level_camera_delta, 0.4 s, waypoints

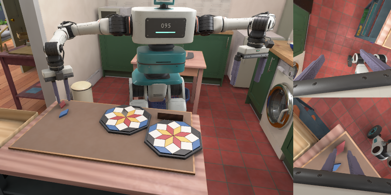R -416 500 895, 1 100 0, 83 -1 55, 38. L 475 378 881, 0 100 0, -96 0 -29, 128. Base. Camera 545, 1 48 88, 100 -1 0

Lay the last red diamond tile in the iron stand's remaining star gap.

R488503501500500501500 L500500500 B500500500
